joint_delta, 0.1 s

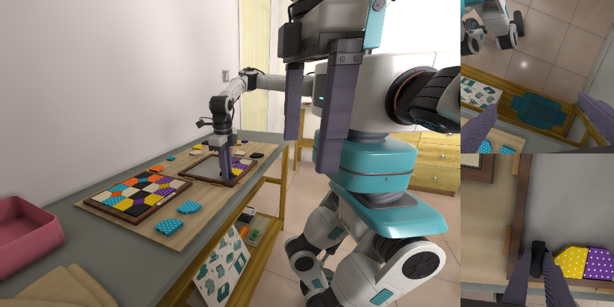R joints 99 26 -108 98 -83 80 98, 444 -117 840, -4 -8 -100, -49 -87 9, 19. L joints 122 67 -83 118 120 -115 58, 321 299 1081, 0 0 -100, 0 100 0, 128. Torso joints 306. Base. Camera 440 590 1180, -2 -94 -34, -100 3 -4

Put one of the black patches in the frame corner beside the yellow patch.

R500500500501500500502540 B500500500
